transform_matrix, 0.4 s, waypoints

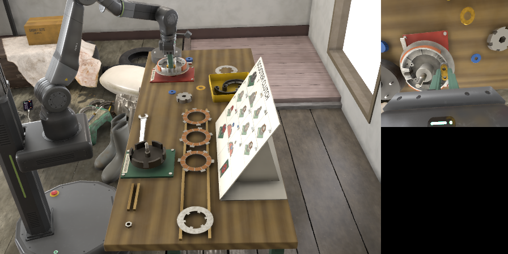R 584 118 84, 0 0 -100, -30 -95 0, 15. Base. Camera 230 -1572 929, 20 80 -57, 96 -28 -4
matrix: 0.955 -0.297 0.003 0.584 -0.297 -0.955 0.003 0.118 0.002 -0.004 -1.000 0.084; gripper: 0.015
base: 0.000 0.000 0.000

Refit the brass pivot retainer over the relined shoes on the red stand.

matrix: 0.955 -0.297 0.002 0.585 -0.297 -0.955 0.002 0.118 0.002 -0.003 -1.000 0.085; gripper: 0.000
